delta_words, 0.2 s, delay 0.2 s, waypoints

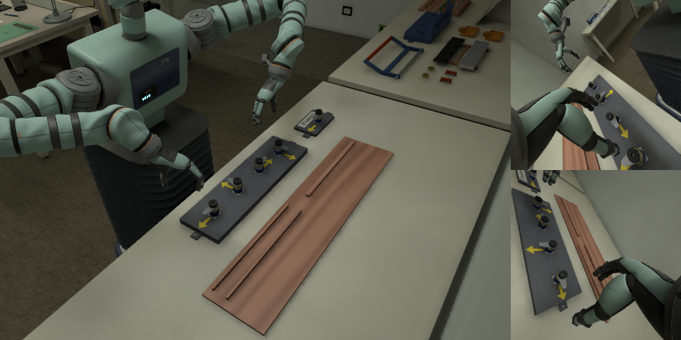R -204 637 706, 0 100 0, 99 0 -11, 69, tips 13 -2 104, 20 80 105, 6 80 105. L 2 637 990, 0 100 0, 57 0 82, 70, tips 13 2 104, 20 -81 105, 6 -80 105. Base. Camera 795, -3 65 76, 100 5 0

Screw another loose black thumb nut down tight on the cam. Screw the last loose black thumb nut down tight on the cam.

done
